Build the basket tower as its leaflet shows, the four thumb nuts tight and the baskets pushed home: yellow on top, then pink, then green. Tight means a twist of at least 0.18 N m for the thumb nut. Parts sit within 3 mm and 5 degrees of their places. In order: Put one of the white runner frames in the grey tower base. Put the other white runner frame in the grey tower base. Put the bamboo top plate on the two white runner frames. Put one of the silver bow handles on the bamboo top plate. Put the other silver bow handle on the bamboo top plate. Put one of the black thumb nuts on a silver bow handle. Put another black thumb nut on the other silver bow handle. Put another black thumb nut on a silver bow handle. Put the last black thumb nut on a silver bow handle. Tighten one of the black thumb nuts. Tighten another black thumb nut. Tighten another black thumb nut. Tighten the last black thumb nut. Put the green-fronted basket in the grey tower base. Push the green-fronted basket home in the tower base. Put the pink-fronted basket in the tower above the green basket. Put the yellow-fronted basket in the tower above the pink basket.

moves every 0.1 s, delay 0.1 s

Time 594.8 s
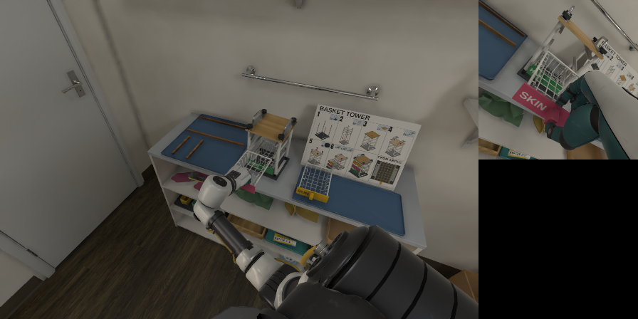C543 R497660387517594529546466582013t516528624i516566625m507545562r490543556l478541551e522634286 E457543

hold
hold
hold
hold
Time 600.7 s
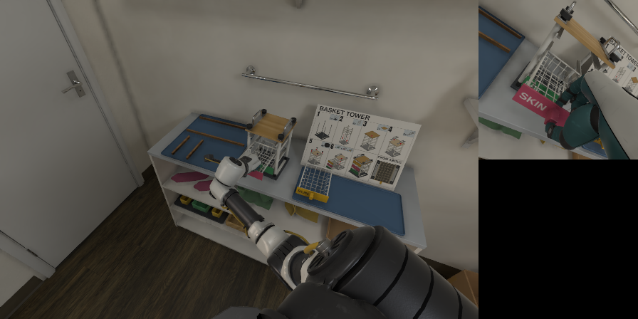C543 R506661404511596528549471582012t516528624i516566625m507545562r490543556l478541551e528628300 E457543

R500500500500500501500
R500503499499500501500
R499503499498500501500
R500502499
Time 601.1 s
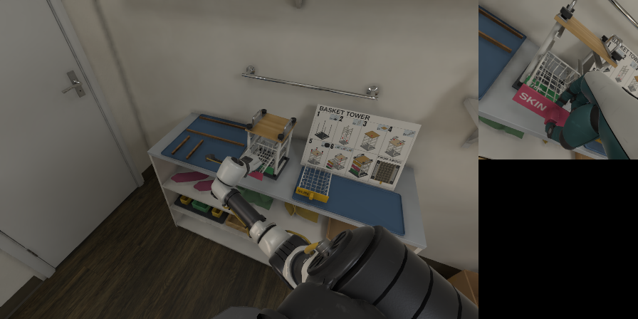C543 R506662404509596527549472583012t516528624i516566625m507545562r490543556l478541551e529628300 E457543

hold
hold
hold
R503498503
R506498509
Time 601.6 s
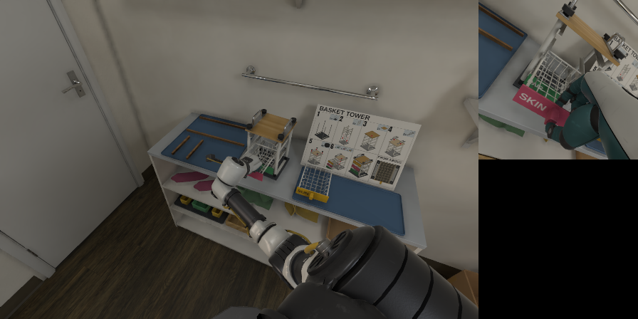C543 R506662404508596526549473583012t516528624i516566625m507545562r490543556l478541551e529628301 E457543

R511499518501500500500
R514500524
R516499527501501499500
R516499527
